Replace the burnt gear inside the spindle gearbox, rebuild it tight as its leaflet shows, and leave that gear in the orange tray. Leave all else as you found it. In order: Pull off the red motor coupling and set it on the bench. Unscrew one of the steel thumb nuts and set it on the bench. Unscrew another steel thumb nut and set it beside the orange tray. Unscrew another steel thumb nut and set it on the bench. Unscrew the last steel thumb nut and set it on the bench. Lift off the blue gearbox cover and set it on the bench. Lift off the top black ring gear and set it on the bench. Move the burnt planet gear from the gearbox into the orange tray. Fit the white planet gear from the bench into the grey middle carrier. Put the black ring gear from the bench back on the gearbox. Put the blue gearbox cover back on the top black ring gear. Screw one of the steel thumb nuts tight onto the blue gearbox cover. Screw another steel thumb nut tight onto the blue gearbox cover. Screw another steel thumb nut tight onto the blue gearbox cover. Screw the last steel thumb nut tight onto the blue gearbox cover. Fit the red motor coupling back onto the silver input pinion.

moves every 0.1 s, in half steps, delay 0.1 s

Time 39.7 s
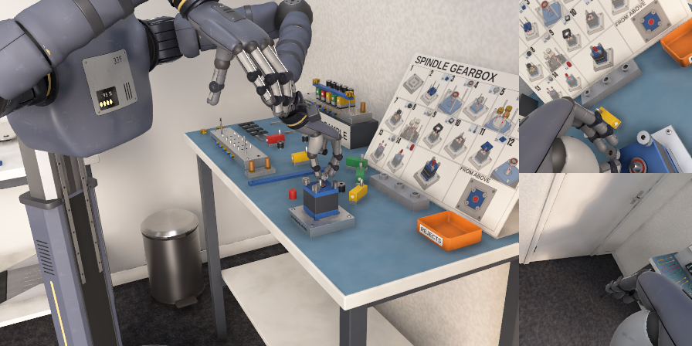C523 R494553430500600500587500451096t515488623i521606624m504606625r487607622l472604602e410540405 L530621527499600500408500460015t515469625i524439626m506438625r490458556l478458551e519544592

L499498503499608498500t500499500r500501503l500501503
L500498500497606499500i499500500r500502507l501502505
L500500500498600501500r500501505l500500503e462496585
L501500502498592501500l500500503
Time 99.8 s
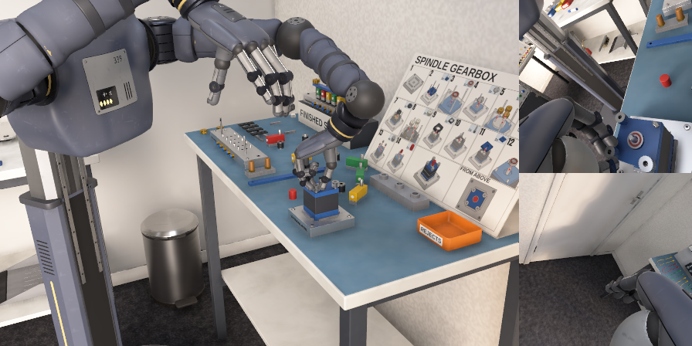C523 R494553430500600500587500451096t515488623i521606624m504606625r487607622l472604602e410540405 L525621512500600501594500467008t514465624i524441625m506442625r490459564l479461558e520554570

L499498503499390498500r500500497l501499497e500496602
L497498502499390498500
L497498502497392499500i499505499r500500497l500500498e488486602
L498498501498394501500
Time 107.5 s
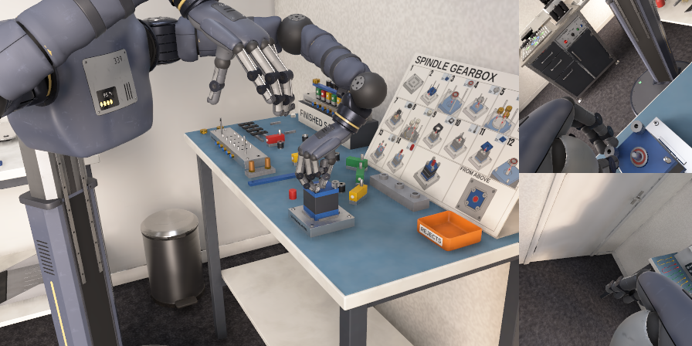C523 R494553431500600500587500451096t515488623i521606624m504606625r487607622l472604602e410540405 L525621512500600501596500529007t514464624i524442626m506442625r490460562l479461556e520554585

Re500500500 L498500501499394498500t502490497i499506498l500499498e482478592
L498498501498404501500t502489497m500504498r500499497l500499498
L499500498498414501500t502488496i499507498m499505498l500499498e483456547
L499500498499424498500t503488496r500499498l500499498
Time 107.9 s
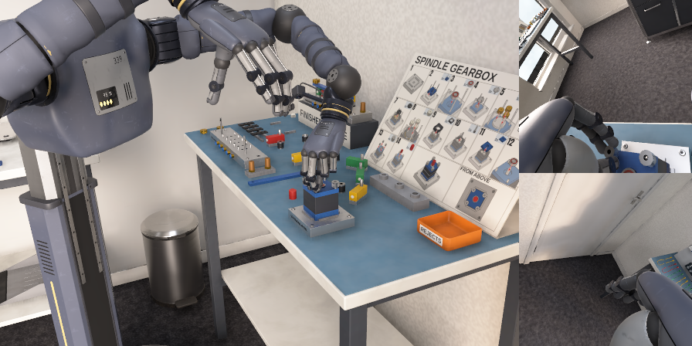C523 R494553430500600500587500451096t515488623i521606624m504606625r487607622l472604602e410540405 L524621513500600501547499589007t514464624i524443625m507441625r490459559l479459554e517549604

L499498498499438498500l500499498
L499500498500450500500r499499498
L499500498500454500500t503489497i498505498m500504498
L497500499500454500500t503488496r499499499e496478498
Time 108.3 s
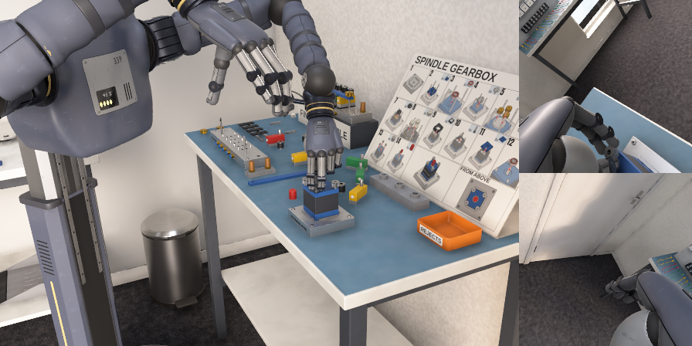C523 R494553430500600500587500451096t515488623i521606624m504606625r487607622l472604602e410540405 L524621513500600500499500600006t514464624i524443625m506442625r490458557l478458551e514538607

L497500499501450502500t502489497e500516512
L500500500501444502500t503488496r500499500
L500500500500440500500t503488496i499506498m500505498
L500500500502434499500
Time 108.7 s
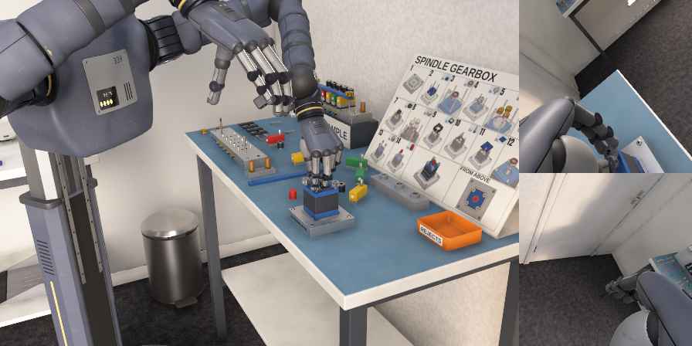C523 R494553431500600500587500451096t515488623i521606624m504606625r487607622l472604602e410540405 L524621513499600500462499593007t514464624i524443625m506442625r490457556l478458551e514538608

L499500498502418499500
L501500497502402499500e521518437
L502500499502394499500
L502500499502392499500e519510398
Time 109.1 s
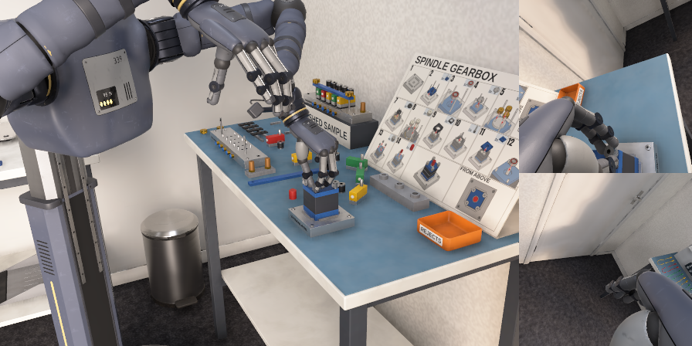C523 R494553431500600500587500451096t515488623i521606624m504606625r487607622l472604602e410540405 L524621512499600500416499555006t514464624i524443625m506442625r490457556l478458551e517544601

L502500499502390499500
L502500499503392498500
L500500500504416500500e502520425
L500500500503446501500
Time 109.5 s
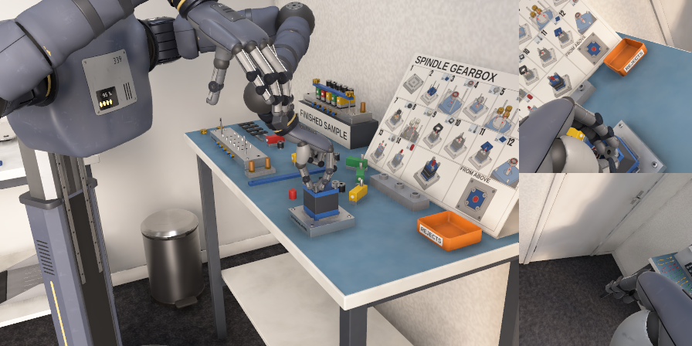C523 R493553430500600500587500451096t515488623i521606624m504606625r487607622l472604602e410540405 L524621512500600499403500477007t514464624i524443625m506442625r490457556l478458551e520548580

L501498502503474501500
hold
hold
L501500502501498502500
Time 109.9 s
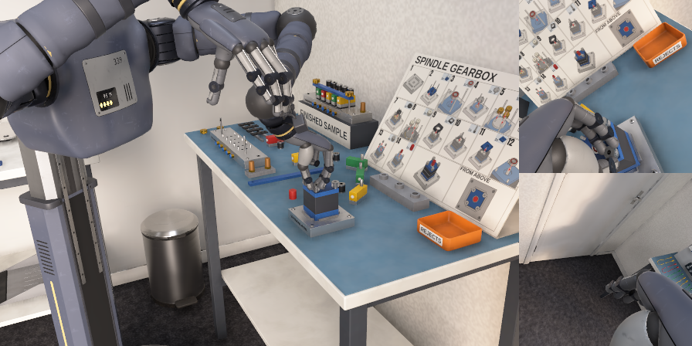C523 R494553430500600500587500451096t515488623i521606624m504606625r487607622l472604602e410540405 L524621512500600500411500454007t514464624i524443625m506442625r490457556l478458551e520549575

Lt503490497i499505498m500504498
L501498502500500500500t501496499i500502499m500501499
L500496500500504500500t500501500i500499500m500499500
L500494500500518500500t500502500i500498500m500498500
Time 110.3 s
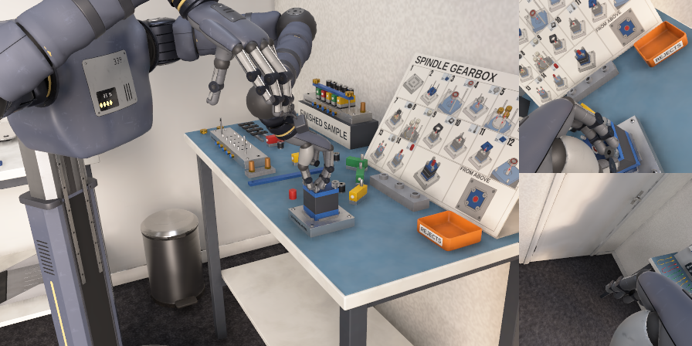C523 R494553430500600500587500451096t515488623i521606624m504606625r487607622l472604602e410540405 L524621512500600500411500454007t514465624i524443625m506442625r490457556l478458551e520549575

L500494500500534500500t500503500i500497500m500497500
L499496503500562500500t500503500i500496500m500497500e499480549
L499498503500592500500i500496500m500498500r500500501l500500501
L499500503500606500500t501501500r500503503l501502503e490480598
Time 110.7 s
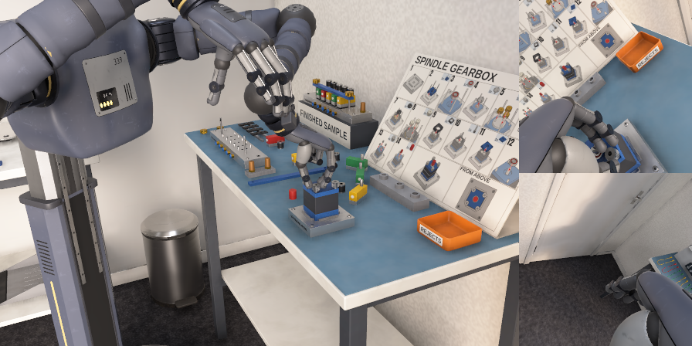C523 R494553430500600500587500451096t515488623i521606624m504606625r487607622l472604602e410540405 L524620512500600500402500480014t514468625i524440625m506439625r490457556l478458551e520547581

L499500503498608501500r500502506l501503504
L498500501498606501500i499500500m500499501r500500504l501502505
L498500501498602501500r500500503e476486579
L500500500498588501500r500500502l500500503e481470543
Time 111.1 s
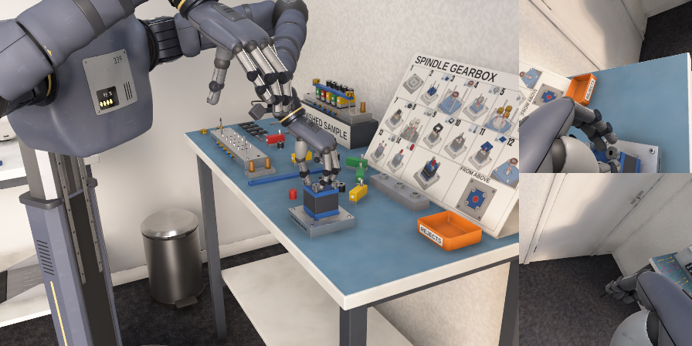C523 R494553431500600500587500451096t515488623i521606624m504606625r487607622l472604602e410540405 L524620512500600501418499557016t515469624i524437625m506438625r490459561l479461555e517544601

L502498499498570501500r500500502
L500498500498558501500r500500502l500500502
L501500502498554501500r500500502
L503500501500552500500
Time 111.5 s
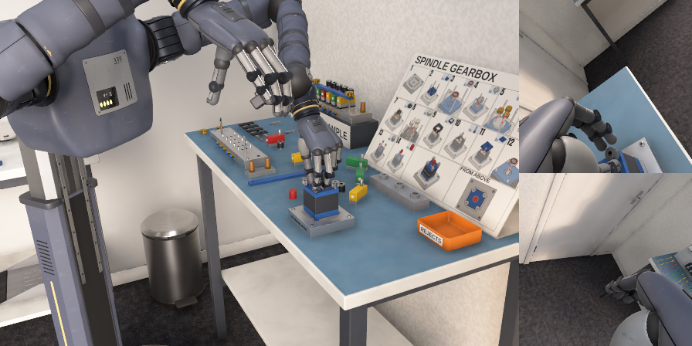C523 R494553430500600500587500451096t515488623i521606624m504606625r487607622l472604602e410540405 L524620512500600501462499593017t515469624i523438625m506437626r490459564l478461558e514538608

L504498500500550500500r500501501e502508499
L502498499500548500500r500501501
L498500501498548501500
L498502501498556501500
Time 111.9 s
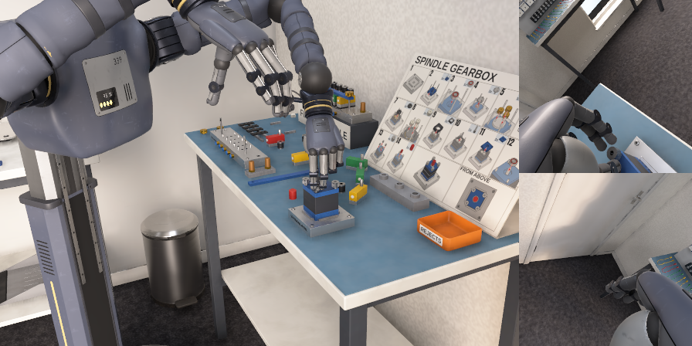C523 R494553430500600500587500451096t515488623i521606624m504606625r487607622l472604602e410540405 L524620512500600501499499600017t515469624i523438625m506437626r490460566l478461559e514539607

L501502502500570500500
L500500500500580500500
L499500498500590500500e517528446
L501500497500602500500
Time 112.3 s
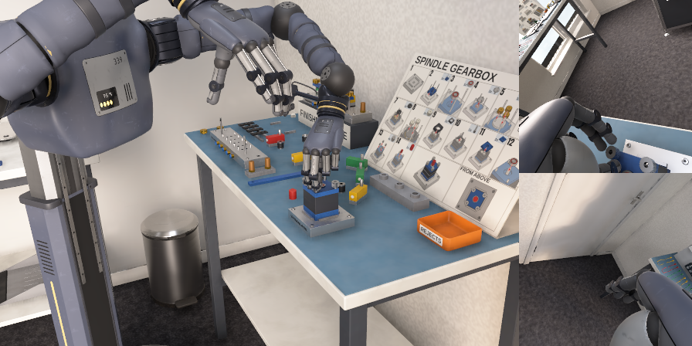C523 R494553431500600500587500451096t515488623i521606624m504606625r487607622l472604602e410540405 L525620513500600501548499588017t515469624i523438625m506437626r490460566l478461559e516549604

L501500497498608501500e519516406
L499500498500608500500
L499500498502608499500e507500396
L500502500502608499500
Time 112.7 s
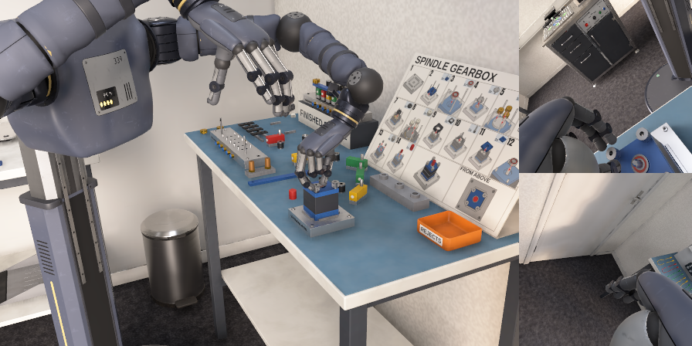C523 R494553430500600500587500451096t515488623i521606624m504606625r487607622l472604602e410540405 L524620512500600499596501527017t515469624i523438625m506437626r490460566l478461559e520553585

L502500499501608497500e497496411
L502500499501608497500
L501502502501610497500e491486433
L501504502501608497500
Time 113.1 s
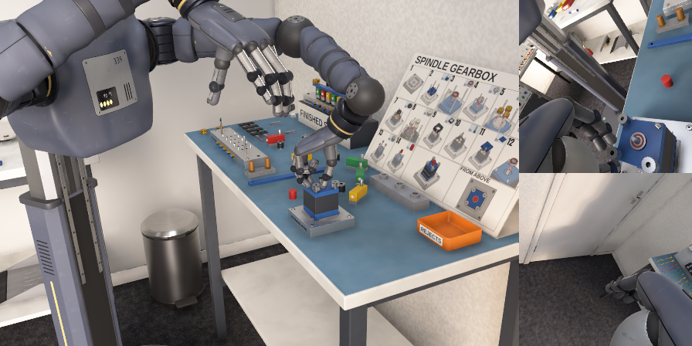C523 R494553430500600500587500451096t515488623i521606624m504606625r487607622l472604602e410540405 L524620512499600499585500448017t515469624i523438625m506437626r490460566l478461559e519553567

L502502499502584496500
L501504502502554496500
L501504502501528497500e498488492
hold
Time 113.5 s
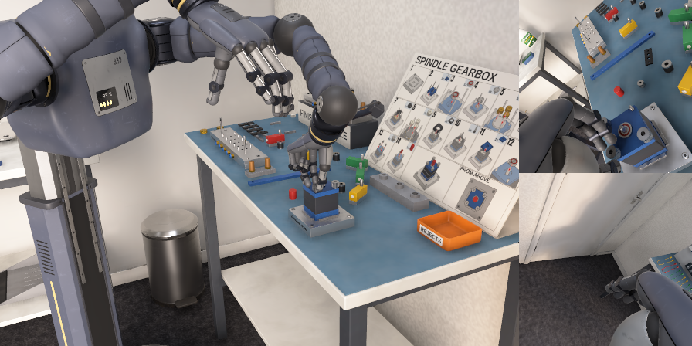C523 R494553430500600500587500451096t515488623i521606624m504606625r487607622l472604602e410540405 L524621512499600500539500408017t515469624i523438625m506437626r490460566l478461559e518551560

L502500499500502500500
hold
hold
L500498500500498500500t500497500i500502500m500503500
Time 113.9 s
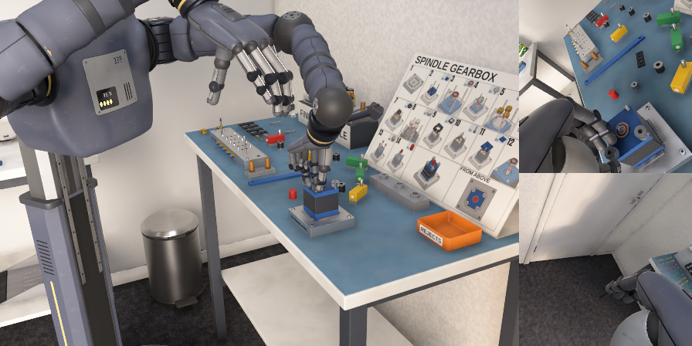C523 R494553430500600500587500451096t515488623i521606624m504606625r487607622l472604602e410540405 L524621512499600500534500406017t515469624i523438625m506437626r490460566l478461559e518549559

L500498500500494500500t500494500i500504500m500506500
L501500502500484500500i500504500
L501500502500470500500t500495500i500505500m500506500
L501500502499440498500t501498499i500501500m500501499
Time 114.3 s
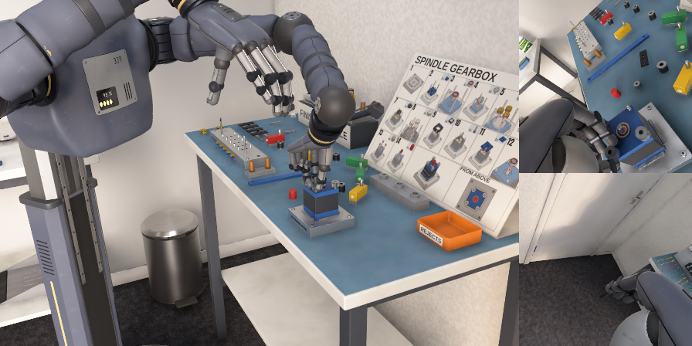C523 R494553430500600500587500451096t515488623i521606624m504606625r487607622l472604602e410540405 L524621512499600500540500408010t514466625i524440625m506442626r490460566l478461559e518550560

L501502502500408500500t502493498i500502499m500503498r500500499e508516530
L501502502500394500500t502489496i499504498m500505497r500500497l501499498
L501500502500392500500t502487496i499505498m500506497e510508564
L499500503500390500500r500500497l501499497
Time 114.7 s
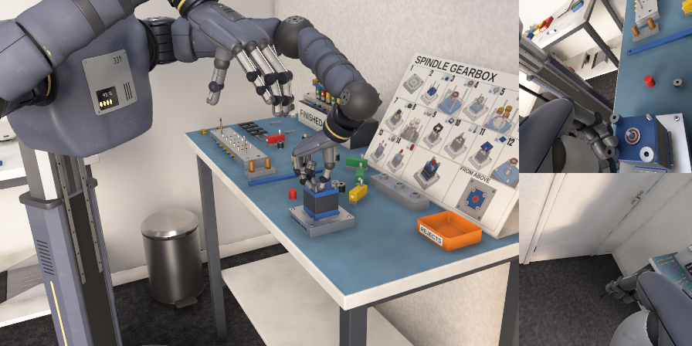C523 R494553430500600500587500451096t515488623i521606624m504606625r487607622l472604602e410540405 L525621512500600500586500448008t514465624i524441625m506442626r490460565l479461559e519553566

L499500503500390500500r500500497e506502589
L499500503500392500500l500500498
L498500501500392500500r500500497l500500498e492492605
L498500501497390499500
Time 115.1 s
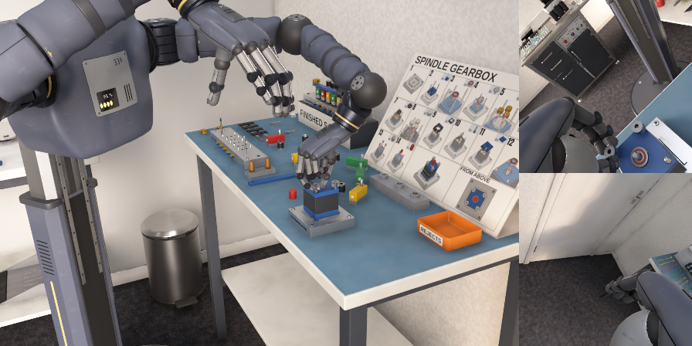C523 R494553430500600500587500451096t515488623i521606624m504606625r487607622l472604602e410541405 L525621512500600501596499529007t514464624i524442625m506443625r490460561l479460556e520554584

L498500501497392499500t502488496r500499497l500499498e479478595
L498498501497404499500
L497500499500414500500r500499498l500499498e483456550
L497500499500424500500
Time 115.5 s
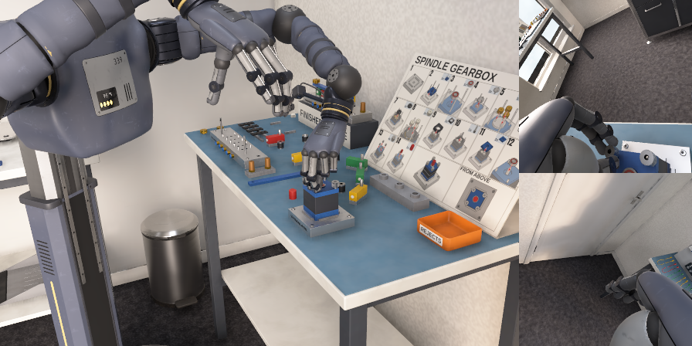C523 R494553431500600500587500451096t515488623i521606624m504606625r487607622l472604602e410540405 L525621512500600501546499589007t515464624i524441625m506443625r490459558l478459553e517549604

L497498499499438498500e490446511
L497500499499448498500r500499499l500500499
L497500499500454500500e495464496
L497500499501454502500e497490499
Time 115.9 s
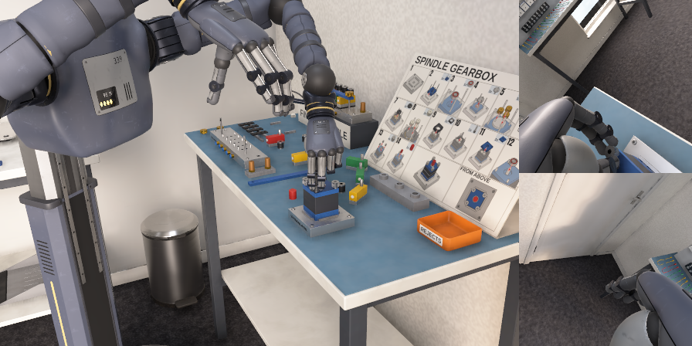C523 R494553431500600500587500451096t515488623i521606624m504606625r487607622l472604602e410540405 L525621513500600500498500600007t515464624i524441625m506443625r490459557l478459552e514538607

L497500499501448502500i499505498r499499499e500520512
L497500499500442500500
L497500499500440500500
L499500498502434499500
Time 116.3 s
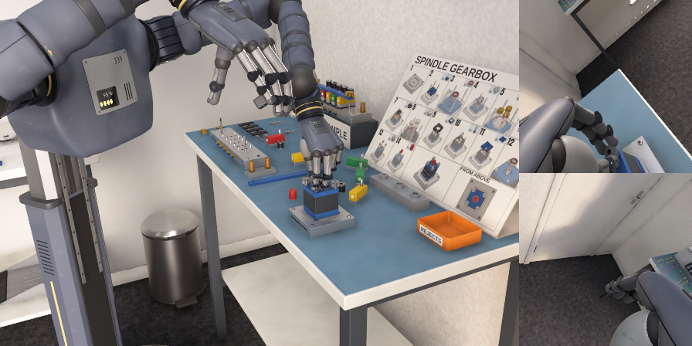C523 R494553431500600500587500451096t515488623i521606624m504606625r487607622l472604602e410540405 L524621513499600500461499592007t514464624i524442625m506443625r490458556l478459551e514540608

L499500498502418499500e515520459
L499500498502402499500
L501500497502394499500e523514412
L501498497502390499500
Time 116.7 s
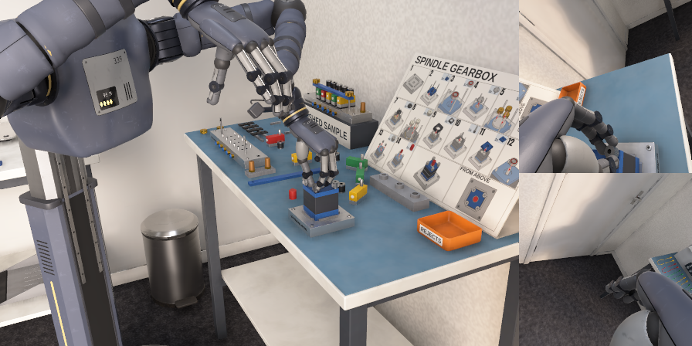C523 R494553431500600500587500451096t515488623i521606624m504606625r487607622l472604602e410540405 L524621513499600500415499553007t514464624i524442625m506442625r490457556l478459551e517544601

L501498497502390499500e514514392
L502496499503394498500
L500496500504420500500
L500496500503450501500
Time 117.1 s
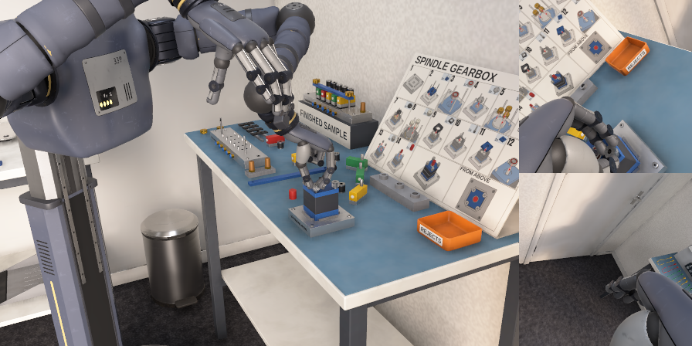C523 R494553430500600500587500451096t515488623i521606624m504606625r487607622l472604602e410540405 L524621512500600499403500475007t515464624i524442625m506443625r490457556l478459551e520548580

L501496502503476501500
L498498501
L498500501
hold
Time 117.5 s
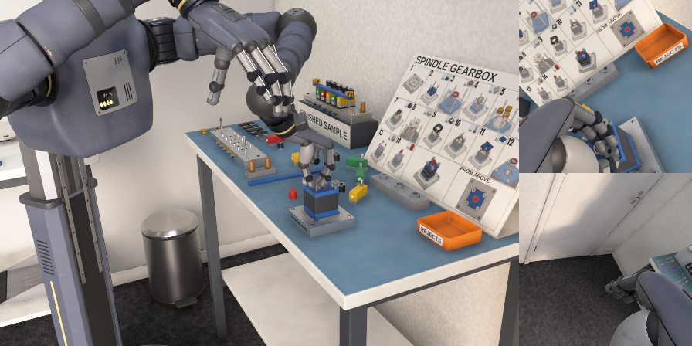C523 R494553430500600500587500451096t515488623i521606624m504606625r487607622l472604602e410540405 L524620512500600500411500454007t515464624i524442625m506443625r490457556l478459551e520550575

L500498500
L501490502
L503480501500504500500
L520476495500526500500e500472523
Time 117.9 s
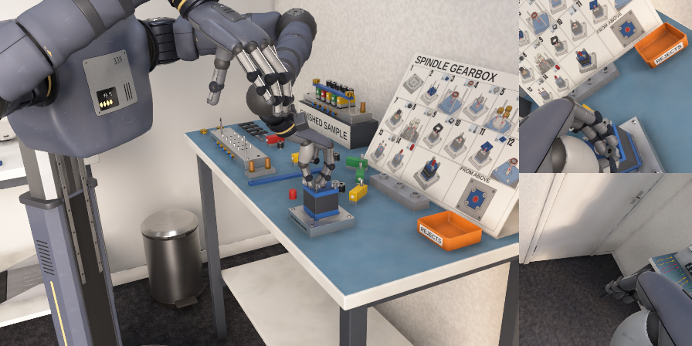C523 R494553430500600500587500451096t515488623i521606624m504606625r487607622l472604602e410540405 L524619512500600501411500454007t515464624i524441625m506443625r490457556l478459551e520549575

L541478490500550500500
L561486485498568501500
L575494482498580501500
L581500480500586500500e493492564
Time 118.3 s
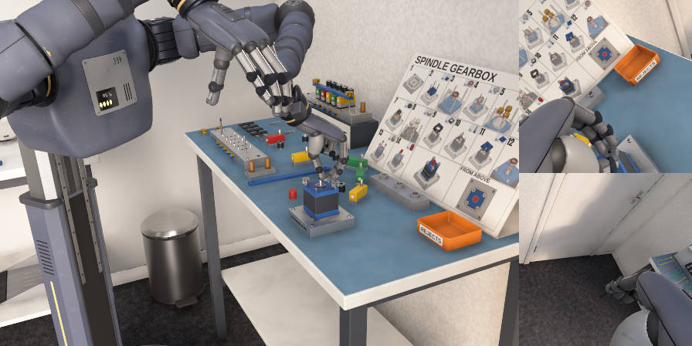C523 R493553430500600500587500451096t515488623i521606624m504606625r487607622l472604602e410540405 L532615510499600500401499485006t515464624i524441625m506443625r490457556l478459551e520545583

L578502480499588498500e492496558
L572504481497586499500e493508548
L563514484498582501500e496506528
L550520490497572499500e499504510
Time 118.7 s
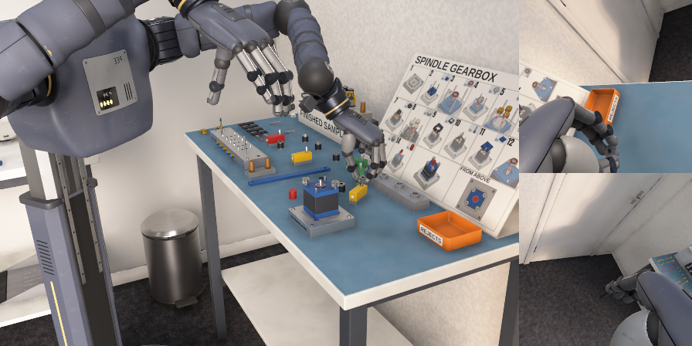C523 R494553430500600500587500451096t515488623i521606624m504606625r487607622l472604602e410540405 L549615505499600501413499549006t515464624i524441625m506443625r490457556l478459551e519545595

L534522491497560499500e499508503
L525528495497554499500
L518532494497556499500
L512540497498556501500
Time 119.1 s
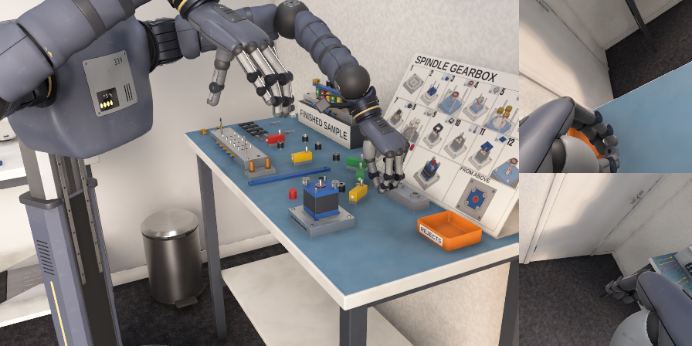C523 R494553430500600500587500451096t515488623i521606624m504606625r487607622l472604602e410541405 L558621503500600501446499584006t515464624i524441625m506443625r490457556l478459551e519547595

L509548499500558500500e500582488
L506556499499564498500e493604481
L503566501497570499500
L498562501498564501500
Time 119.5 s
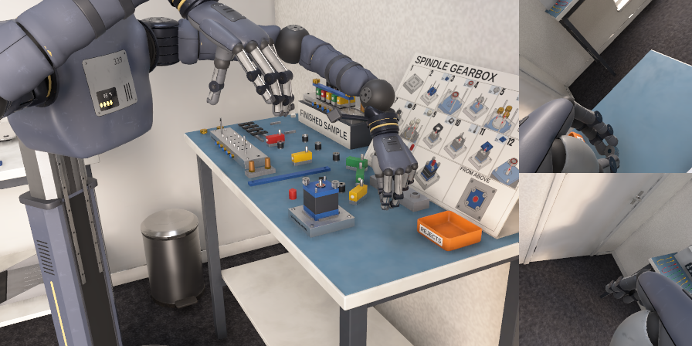C523 R494553430500600500587500451096t515488623i521606624m504606625r487607622l472604602e410540405 L560631503500600501488499599006t515464624i524441625m506443625r490457556l478459551e519564591

L499546498499550498500
L499532498499530498500
L498524501
L499516503502502499500
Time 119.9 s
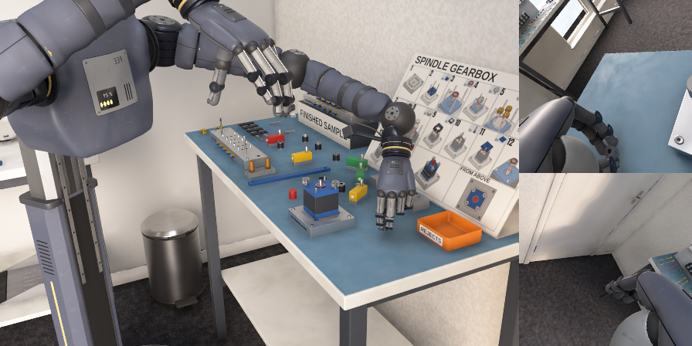C523 R494553430500600500587500451096t515488623i521606624m504606625r487607622l472604602e410540405 L560642502499600500526500597006t515464624i524441625m506443625r490457556l478459551e517575581

Li498506499m500504499r500499500
hold
hold
Lt500490497m500505498
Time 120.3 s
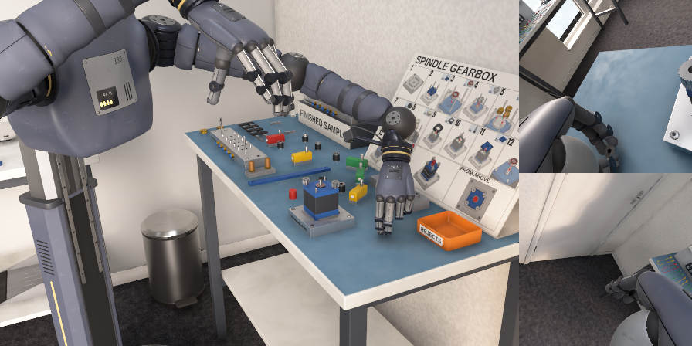C523 R494553430500600500587500451096t515488623i521606624m504606625r487607622l472604602e410540405 L560644503499600500526500596007t515463624i524441626m506443626r490457556l478459551e517576580

Lt500495499i500503499m500502499
Lt500501500i500499500m500499500
Lt500501500i500498500m500498500
Lt500502500i500497500m500497500
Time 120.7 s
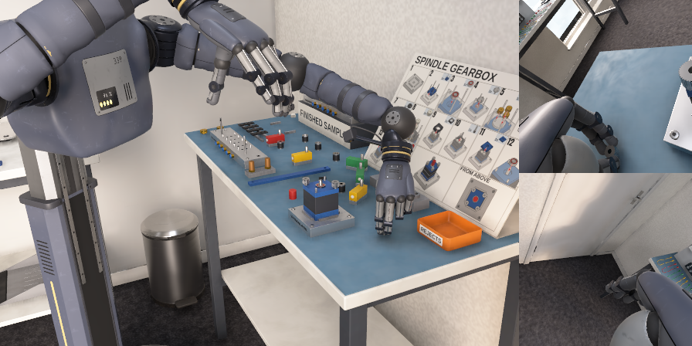C523 R494553430500600500587500451096t515488623i521606624m504606625r487607622l472604602e410540405 L560644503500600500526500596008t515465624i524441626m506442626r490457556l478459551e517576580

Lt500503500i500496500m500496500
Lt500506500i500494500m500493500r500502502l500501502
Li500496500r500501503l500501503
Lm500497500r500502506l501503504
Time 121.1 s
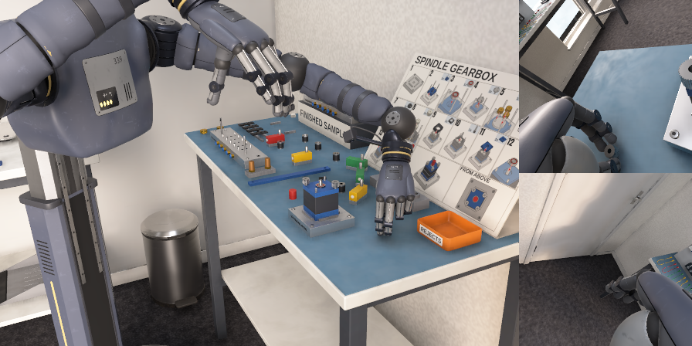C523 R494553430500600500587500451096t515488623i521606624m504606625r487607622l472604602e410540405 L560644503500600501526500596017t515468624i524436626m506437626r490457556l478459551e517576580

Lr500501504l501501505
Lt500501500i500501500
Lr500500502l500499503
L500496500r500500502
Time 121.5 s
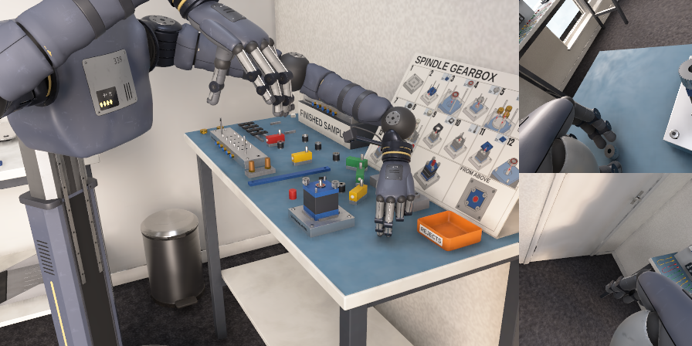C523 R494553430500600500587500451096t515488623i521606624m504606625r487607622l472604602e410540405 L560644503500600501526500596023t515471624i524434626m506434626r490459562l478461557e517576580

L500490500r500500502
L500480500r500500502l501500501
L500462500500520500500r500500502
L500440500500550500500l501501501
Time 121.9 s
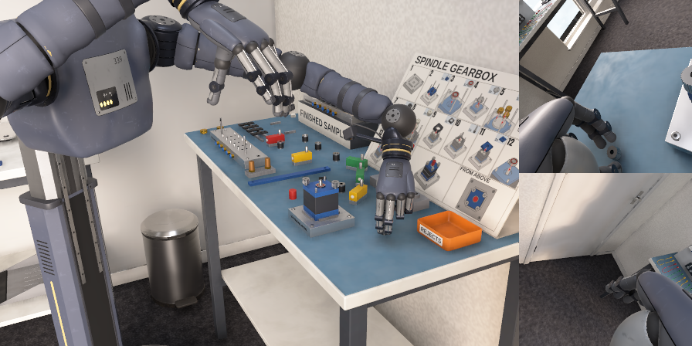C523 R494553430500600500587500451096t515488623i521606624m504606625r487607622l472604602e410540405 L560642503500600501526500596023t515472624i524435626m506434626r490459564l478460559e517575581

L499430498500566500500
L497430499500570500500
L492434502500572500500
L476438510501580502500
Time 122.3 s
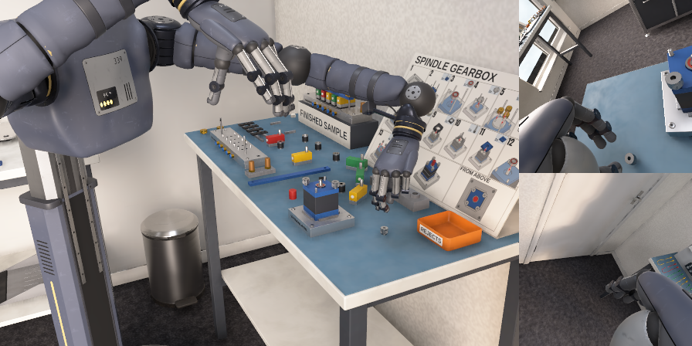C523 R494553430500600500587500451096t515488623i521606624m504606625r487607622l472604602e410540405 L560628503500600500565500576023t515472624i524435626m506434626r490459565l479461560e518568566

L460446519501590502500
L450464525501586502500e498472492
L444482528503574501500e513488539
L443496533503566501500e513496555
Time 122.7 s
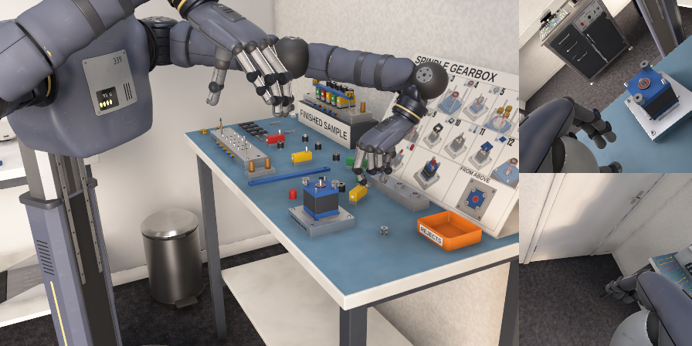C523 R494553430500600500587500451096t515488623i521606624m504606625r487607622l472604602e410540405 L552616506500600499597500523023t515472624i524435626m506434626r490459566l479461560e516561554

L433498537501574502500e512498556
L418498541501588502500e514476552
L410498544501596502500e511452547
Re500498500 L408500545501596502500e506442538
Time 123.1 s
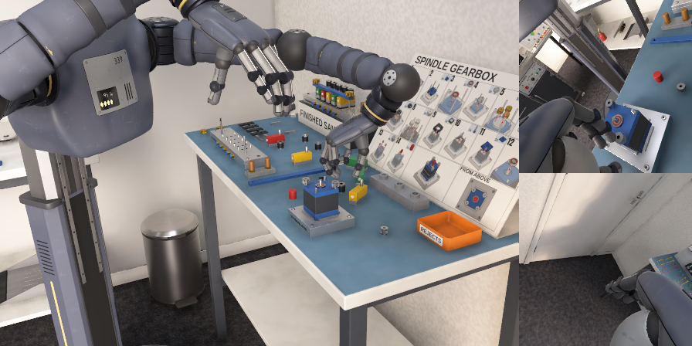C523 R494553431500600500587500451096t515488623i521606624m504606625r487607622l472604602e410540405 L538616514501600500594499466023t515472624i524435626m506434626r490459566l479461560e519558566

L421506539501580502500e502456524
L442514532502562503500e500470512
L469520518502538503500e499482498
L490520506
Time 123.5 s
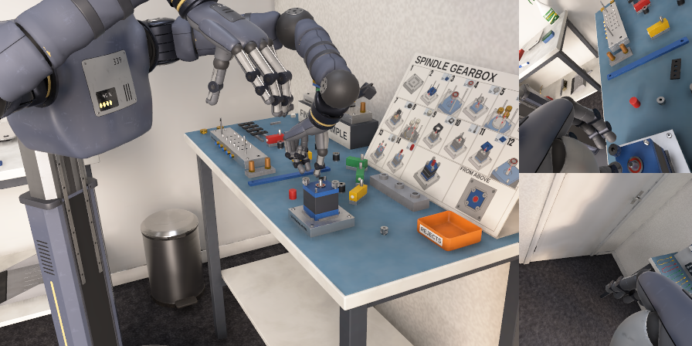C523 R493553430500600500587500451096t515488623i521606624m504606625r487607622l472604602e410540405 L521617522501600500557499418023t515472624i524435626m506434626r490459566l479461560e520548572

L498518501
L498516501
L498512501
hold
